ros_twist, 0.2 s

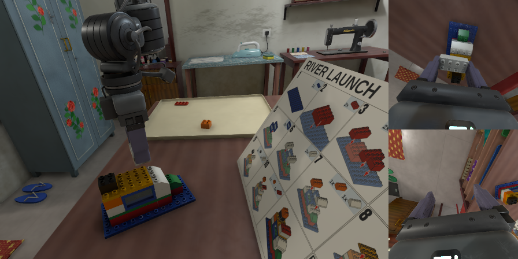R 281 -146 212, 0 0 -100, 0 100 0, 94. L 410 178 132, -1 0 -100, 100 6 -1, 62. Base. Camera 809 172 351, -85 28 -45, 35 93 -9

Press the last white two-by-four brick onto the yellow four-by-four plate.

right_twist: {linear: {x: 0.000, y: 0.000, z: 0.000}, angular: {x: 0.00, y: 0.00, z: 0.00}}
right_gripper: {position: 0.094}
left_twist: {linear: {x: 0.082, y: -0.031, z: -0.009}, angular: {x: 0.00, y: -0.01, z: 0.10}}
left_gripper: {position: 0.051}
cmd_vel: {linear: {x: 0.000, y: 0.000}, angular: {z: 0.00}}
